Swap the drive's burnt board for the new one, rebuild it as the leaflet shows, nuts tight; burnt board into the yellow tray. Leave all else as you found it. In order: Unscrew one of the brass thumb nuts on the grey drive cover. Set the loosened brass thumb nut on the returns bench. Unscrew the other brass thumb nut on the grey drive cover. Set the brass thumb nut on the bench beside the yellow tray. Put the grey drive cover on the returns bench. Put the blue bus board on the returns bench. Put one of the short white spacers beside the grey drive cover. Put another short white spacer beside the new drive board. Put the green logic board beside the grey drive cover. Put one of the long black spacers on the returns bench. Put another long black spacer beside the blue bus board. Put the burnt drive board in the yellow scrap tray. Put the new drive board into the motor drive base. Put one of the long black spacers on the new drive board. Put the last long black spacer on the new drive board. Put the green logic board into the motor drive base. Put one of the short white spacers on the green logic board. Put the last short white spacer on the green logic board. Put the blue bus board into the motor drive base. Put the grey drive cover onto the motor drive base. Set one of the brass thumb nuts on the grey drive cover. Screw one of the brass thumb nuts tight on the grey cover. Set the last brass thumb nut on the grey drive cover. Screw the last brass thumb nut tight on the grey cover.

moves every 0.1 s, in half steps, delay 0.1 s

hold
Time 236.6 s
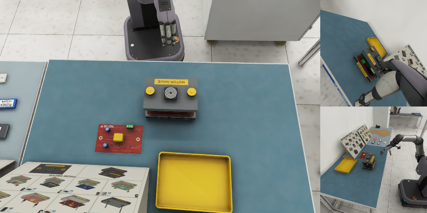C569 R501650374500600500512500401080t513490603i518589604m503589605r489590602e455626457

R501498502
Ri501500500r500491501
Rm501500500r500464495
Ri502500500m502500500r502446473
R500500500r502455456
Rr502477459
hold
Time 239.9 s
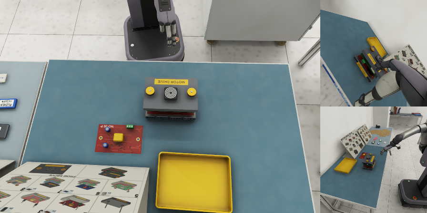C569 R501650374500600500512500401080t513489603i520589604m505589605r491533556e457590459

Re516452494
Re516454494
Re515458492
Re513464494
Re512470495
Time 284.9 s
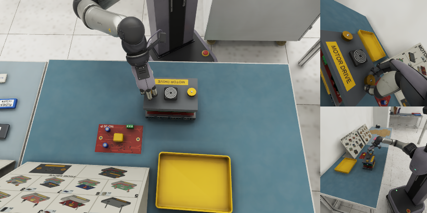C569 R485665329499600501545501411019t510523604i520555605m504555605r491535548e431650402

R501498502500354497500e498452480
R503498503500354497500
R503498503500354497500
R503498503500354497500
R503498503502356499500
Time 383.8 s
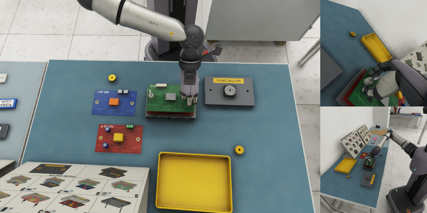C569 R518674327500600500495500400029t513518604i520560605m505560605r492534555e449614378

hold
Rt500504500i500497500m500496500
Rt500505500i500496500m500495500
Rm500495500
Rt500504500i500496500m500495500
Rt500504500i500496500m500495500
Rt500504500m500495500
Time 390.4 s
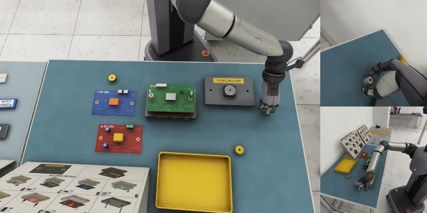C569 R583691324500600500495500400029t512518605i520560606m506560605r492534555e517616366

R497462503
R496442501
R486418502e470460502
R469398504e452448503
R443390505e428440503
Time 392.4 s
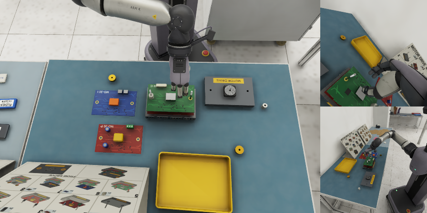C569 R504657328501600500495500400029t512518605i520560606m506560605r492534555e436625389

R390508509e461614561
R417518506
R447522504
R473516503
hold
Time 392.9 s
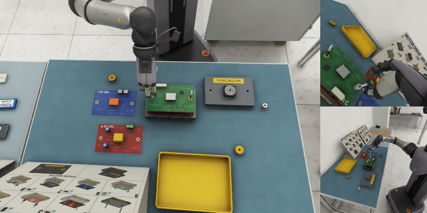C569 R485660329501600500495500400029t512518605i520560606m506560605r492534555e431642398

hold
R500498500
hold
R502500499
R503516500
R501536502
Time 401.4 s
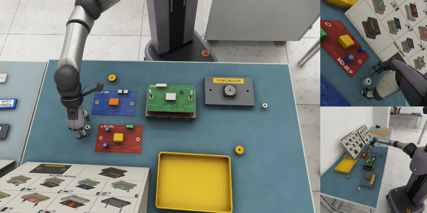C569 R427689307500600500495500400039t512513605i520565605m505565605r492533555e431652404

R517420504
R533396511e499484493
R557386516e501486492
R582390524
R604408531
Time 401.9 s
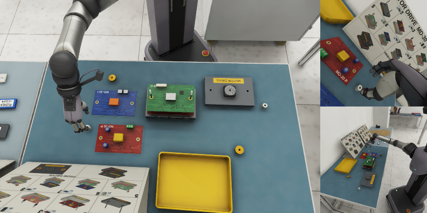C569 R433671308500600500495500400039t512513605i520566605m505565605r492533555e430649403

R621428535
R632448538
R639464540
R643478542
R645486543
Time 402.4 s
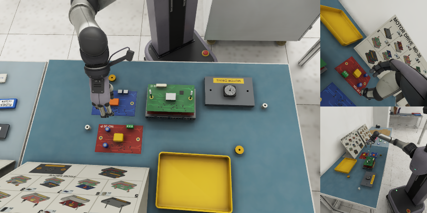C569 R461658316500600500495500400039t512513605i520566605m505565605r492533555e430644400

R645494543
R645496543
R641500541
R632500538
R611506533
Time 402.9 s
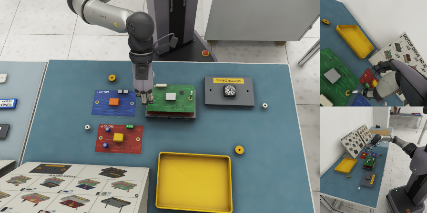C569 R487657324499600500495500400039t512513605i520566605m505565605r492533555e432636395

R583518525
R553522518
hold
R511506504
hold
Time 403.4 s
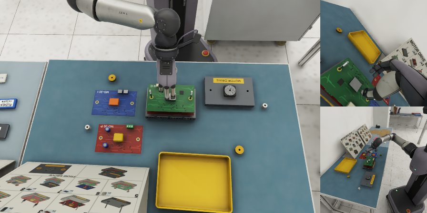C569 R501660328500600500495500400039t512513605i520566605m505565605r492533555e436626389

hold
hold
R501518502
R501538502
R501562502
R501574502
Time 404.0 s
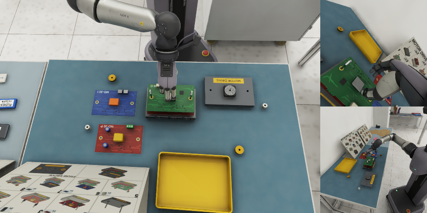C569 R501665328500600500495500400039t512513605i520566605m505565605r492533555e436627389

R501566502
R501550502
R501528502
hold
hold
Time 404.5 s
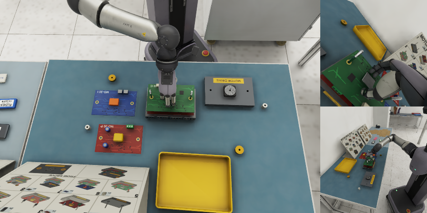C569 R501675328500600500495500400039t512513605i520566605m505565605r492533555e436629389

hold
hold
Rt501506500i499495500m500495500
hold
Rt500506500m500495500
Rt500505500i500496500m500495500
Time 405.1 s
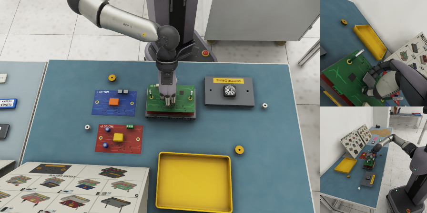C569 R501675328500600500495500400030t513518605i520561605m505561605r492533555e436629389

Rt500505500i500496500m500495500
Rt500505500i500496500m500495500
Rt500500499i500496500m501500500
Ri500496500
Rt501509498i500498500m500496499
Rt501518495i499495498m499492497r500500498
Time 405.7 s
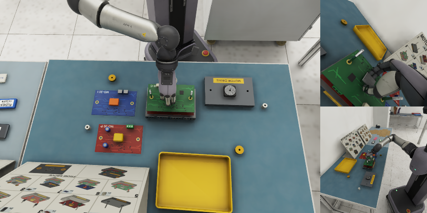C569 R501675328500600500495500400024t513520604i520556605m506558605r492533555e436629389

Rt502524493i499492497m499489496
Ri499490497r500500497
Rt502520493
Rr500500498
R503492500m499489496r500500498
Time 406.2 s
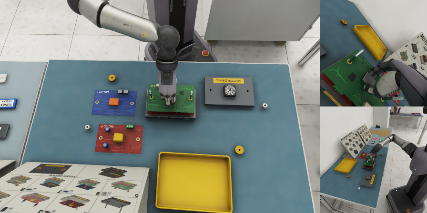C569 R501675328500600500495500400020t513524604i520557605m506557605r492533552e436629389

R503480500
R503460500r500500498
R501436502
R501418502r500500498
R501410502
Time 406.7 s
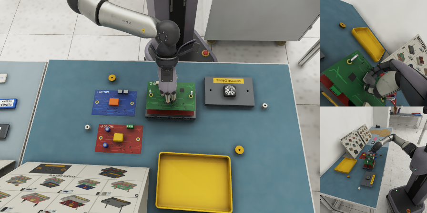C569 R501669328500600500495500400020t513523604i520557605m505557605r492534550e436628389

R511416498
R529434493r500501499
R556454482
R587474471
R613488462
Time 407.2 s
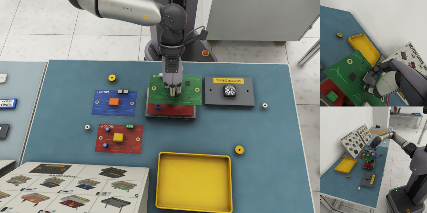C569 R506655326500600500495500400020t513524604i520557605m505557605r492534548e439620386

R627496457t502520494r500501499
R633502457
R636508458
R633522460
R627540460
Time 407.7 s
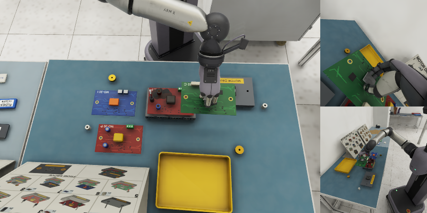C569 R531655317499600501495501400020t513523604i520557605m505556605r492535547e461603374

R611568466e615514458
R590592472e597534462
R565612480e574548466
R540626488e556552472
R522624494e541552477
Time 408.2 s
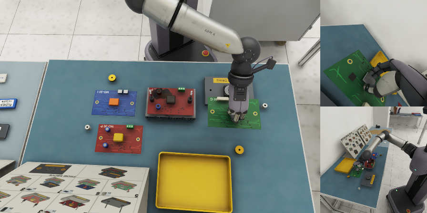C569 R551671311500600501495501400020t513523604i520557605m505556605r492535547e484605366

R510612499e525548483
R503586500
R501558504
R500534503
hold
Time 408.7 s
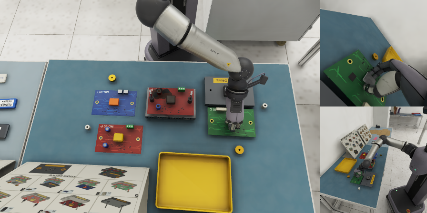C569 R553690310500600501495501400020t513523604i520557605m505556605r492535547e491614363

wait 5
R500498503
hold
Rt501520493i498490497r499501500
R500498503
hold
hold
Rt500510497i500495499m500494498
Rt501500500i501500500m500499500
Rt500499500i500502500m500502500
Rt500498500i500503500m500503500
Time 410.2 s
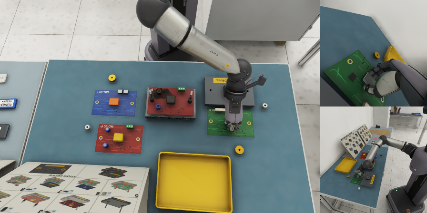C569 R552692310500600500495500400023t513521605i519558605m505557606r491536547e491615362

Rt500497500i499504500m500504500
Rt500493500i500506500m500506500r500499502
Ri500504500r500499504
Ri501502500
Rt500498500r501499505
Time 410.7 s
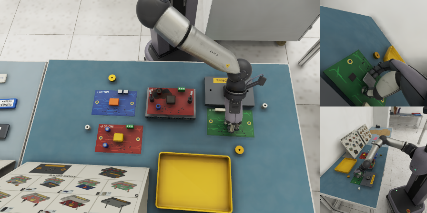C569 R552692310500600500495500400035t512515605i519564605m505564605r491535549e491615362

Ri501500500r501499504
Rr501499504
hold
R501494502
R501490502
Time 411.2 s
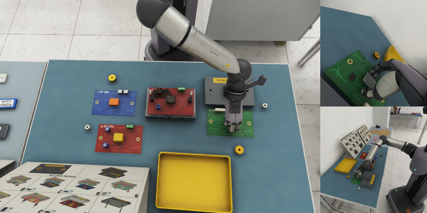C569 R553692310500600500495500400037t512514605i520564605m505564605r492534555e491615362

R501484502
R500476503
R500460503
R498442504
R489418509
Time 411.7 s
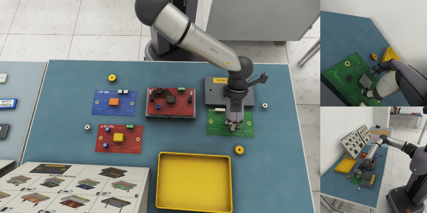C569 R552686310500600500495500400037t512514605i520564605m505564605r492534555e490612363

R476394516e453456520
R455382524e430454527
R433384535e407460534
R408400547
R389422555
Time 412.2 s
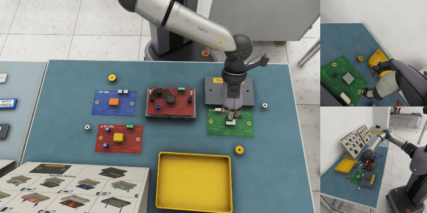C569 R544666314500600500495500400037t512514605i520564605m505564605r492534555e480605367

R381448559
R383468561
R400490553
R427510541
R456520526
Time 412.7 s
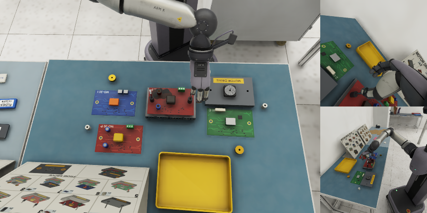C569 R520658326501600500495500400037t512514605i520564605m505564605r492534555e451608379

R478518514
hold
hold
hold
hold
R500514500t501506499i500498500m500497499
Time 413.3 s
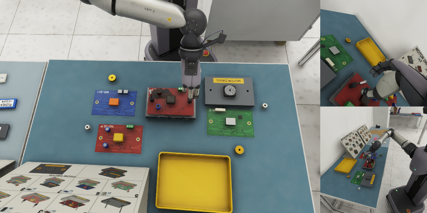C569 R517660327500600500495500400037t512514605i520564605m505564605r492534555e448610380

R500532500t502523494i499489498m500489497r500500499e499516496
R500556500t501507499i500497500m500497499r499500500
R501572502t502522493i499488497m500489497r500500499
R501578502t499490503i500503501m500503502r500500501
R503574503
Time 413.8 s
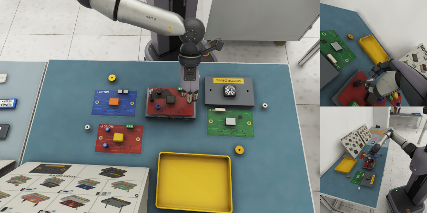C569 R517670327500600500495500400011t514531601i519555604m505555603r492534554e449613379

R501558502t498485504
R501540502t499493501
R500522503t500498500
hold
hold
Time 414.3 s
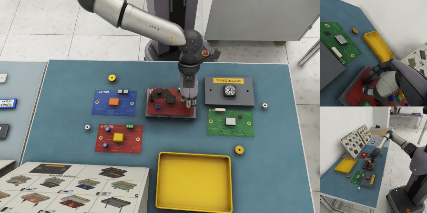C569 R517679327500600500495500400029t512518605i520560605m505560605r492534555e450615377

R501500502
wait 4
R503498500
hold
hold
hold
Rt500505500i500496500m500495500
Rt500506500i500495500
Rm500494500
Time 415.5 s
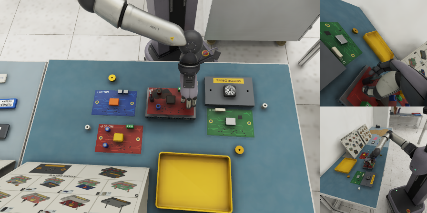C569 R517680327500600500495500400025t513520605i520558605m505558606r492534555e450615377

Rt500505500i500495500m500494500
Rt500504500i500495500m500494500
Rt500504500i500495500m500494500
Rt500505500i500495500m500494500
Rt500500499i500495500m500498500
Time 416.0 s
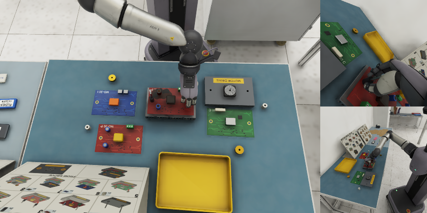C569 R517680327500600500495500400011t513526605i520551605m505550606r492534555e450615377

Rt500503499i500499500m500498499
Rt501508497i499497498m500496497r500500499
Rt501514496i499495498m500494497r500500497
Rt501514496i499494498m500494497
Ri499494498
